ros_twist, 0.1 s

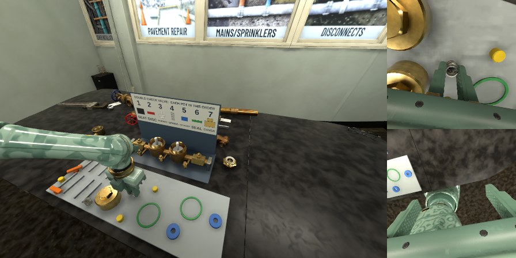R 339 -285 408, 0 -1 -100, -25 -97 0, 110. L 459 249 29, -1 1 -100, -22 -98 -1, 18. Base. Head 6 36. Camera 216 9 499, 80 8 -59, 10 -100 0

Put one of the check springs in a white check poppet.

right_twist: {linear: {x: 0.000, y: 0.000, z: 0.000}, angular: {x: 0.00, y: 0.00, z: 0.00}}
right_gripper: {position: 0.110}
left_twist: {linear: {x: 0.004, y: 0.000, z: 0.159}, angular: {x: 0.00, y: 0.00, z: 0.00}}
left_gripper: {position: 0.011}
cmd_vel: {linear: {x: 0.000, y: 0.000}, angular: {z: 0.00}}
head: {pan: 0.00, tilt: 0.00}
